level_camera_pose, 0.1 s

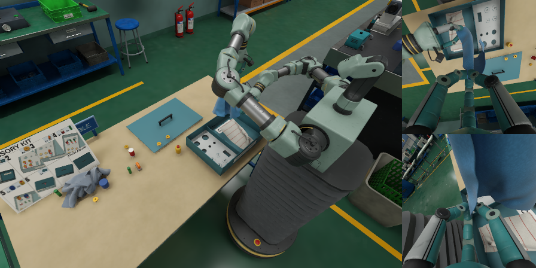R 272 794 840, -57 51 -64, 6 81 58, 0, tips 0 -8 148, 8 6 150, -6 1 147. L 196 593 886, 0 100 1, -47 0 -88, 0, tips 0 4 148, 4 -6 147, -10 -5 148. Base. Camera 1062, 4 77 64, 100 -5 0
R568699460443551436506581558000t500500500i500500500m500500500 L549648471500600501453500412000t500500500i500500500m500500500 B500500500

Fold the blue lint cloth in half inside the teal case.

R575697460442561445522576562007t500514492i478487486m516492489 L550650474500600500451500413004t500485491i487511490m518510489
